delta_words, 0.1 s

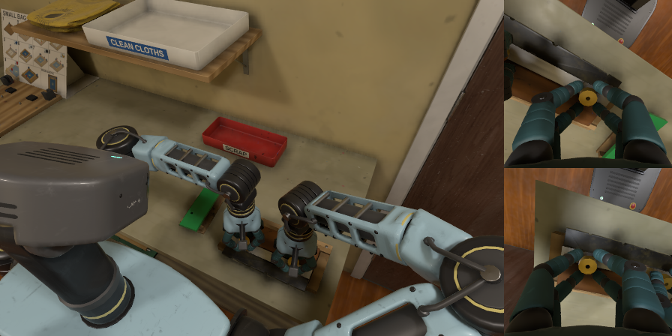R 81 673 340, 0 100 0, -98 0 19, 13, tips 19 -14 131, 19 15 131, -19 14 131, -19 -14 131. L -35 673 398, 0 100 0, -100 0 -4, 13, tips 19 15 131, 19 -14 132, -19 -14 131, -19 15 131. Base. Camera 1538, -2 72 69, 100 2 0

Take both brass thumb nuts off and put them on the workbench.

R near 1 cw 23 open 1t500500500i500500500m500500500r500500500 L right 0 cw 23 close 1i500500500m500500500r500500500 B500500500
